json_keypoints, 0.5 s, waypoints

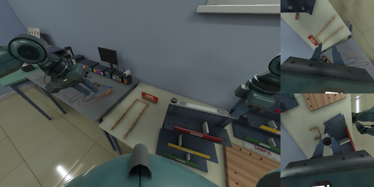R 345 -382 331, 1 -1 -100, -82 57 -1, 25. L 424 214 373, 25 -34 -91, -1 94 -35, 34. Base. Head 0 42. Camera 113 0 639, 74 0 -67, 0 -100 0
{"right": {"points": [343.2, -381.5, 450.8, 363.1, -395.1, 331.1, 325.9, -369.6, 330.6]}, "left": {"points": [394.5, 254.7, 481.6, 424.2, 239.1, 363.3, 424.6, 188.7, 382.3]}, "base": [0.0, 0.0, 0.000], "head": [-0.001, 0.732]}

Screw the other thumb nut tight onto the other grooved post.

{"right": {"points": [342.9, -381.8, 450.8, 368.9, -399.8, 331.3, 319.8, -365.1, 330.5]}, "left": {"points": [394.4, 254.5, 481.4, 424.1, 238.9, 363.1, 424.5, 188.5, 382.2]}, "base": [0.0, -0.1, 0.000]}
